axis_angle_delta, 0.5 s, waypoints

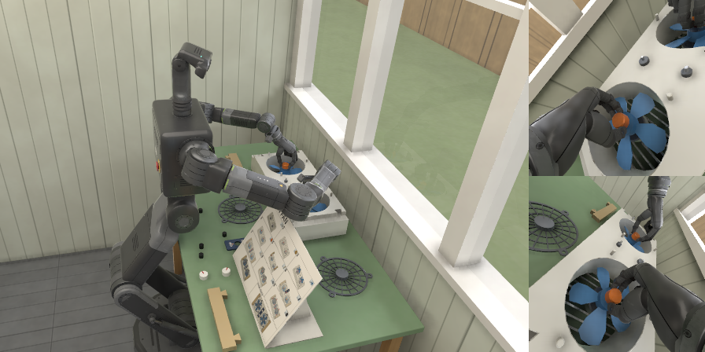R 496 -25 900, 0 -1 -100, -2 100 -1, 23, tips 14 28 124, 24 66 125, 6 66 125, -10 40 62, -21 39 56. L 495 257 899, 0 1 -100, -94 35 0, 23, tips 15 -28 124, 24 -66 125, 6 -65 124, -10 -40 61, -21 -40 55. Base. Camera -201 -1441 2006, 28 79 -54, 95 -29 6

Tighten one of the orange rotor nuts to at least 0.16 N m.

right position: -0.1 0.0 0.0; rotation: 0.01 -0.01 -1.00 43.7; gripper: 0.8; thumb: 0.3 1.3 -0.4; index: -0.1 -1.0 -0.2; middle: 0.0 -0.7 -0.2; ring: 0.0 0.1 -0.5; little: 0.0 0.0 -0.3
left position: 0.0 0.1 0.0; rotation: -0.01 0.00 -1.00 42.7; gripper: 0.8; thumb: 0.1 -1.3 -0.4; index: -0.2 0.9 -0.2; middle: -0.1 0.6 -0.2; ring: 0.0 0.0 -0.3; little: 0.0 -0.1 -0.3
base: 0.0 0.0 0.0
